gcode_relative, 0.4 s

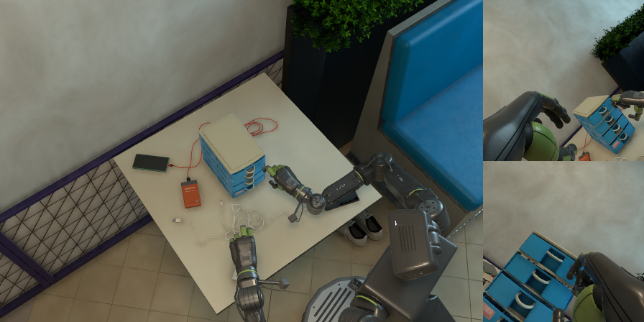R 611 -86 139, 85 -1 -53, 53 -1 85, 30, tips 16 16 107, 16 78 108, 6 44 74, -10 40 66, -21 39 60. L 462 217 328, 49 -46 -74, -53 52 -67, 32, tips 15 -23 124, 24 -70 125, 6 -70 125, -10 -40 66, -21 -39 60. Base. Camera 83 658 1812, 33 -38 -86, -78 -63 -2

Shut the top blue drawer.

T1 G91 G1 X22.3 Y-6.4 Z-5.8 A0.3 B-0.1 C0.0 S30.7
T2 G91 G1 X-0.2 Y-0.3 Z0.2 A0.0 B0.0 C0.0 S32.0
